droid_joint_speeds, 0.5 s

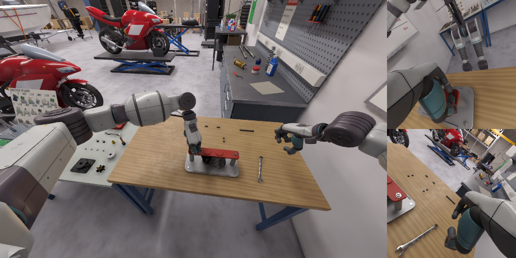R joints 74 81 -70 123 60 -52 34, 593 -365 179, 0 -1 -100, 96 26 0, 13, tips 24 34 133, 26 82 136, 8 54 93. L joints 86 37 -83 96 111 -86 -90, 566 67 114, 0 0 -100, 84 55 0, 0, tips 24 -42 133, 27 -70 136, 8 -54 92. Torso joints 530. Base. Camera 156 10 670, 71 9 -70, 12 -99 0

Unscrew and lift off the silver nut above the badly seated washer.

[0.00, 0.00, 0.00, 0.00, 0.00, 0.00, 0.00, 0.89, 0.000, 0.000, 0.000, 0.000, 0.000, 0.000, 0.000, 0.000, 0.000, -0.09, 0.31, 0.06, 0.33, -0.27, 0.76, 1.15, 1.00, 0.002, -0.009, -0.003, 0.003, 0.009, -0.002, 0.000, 0.001, -0.013, -0.002, 0.000, 0.000, 0.000]
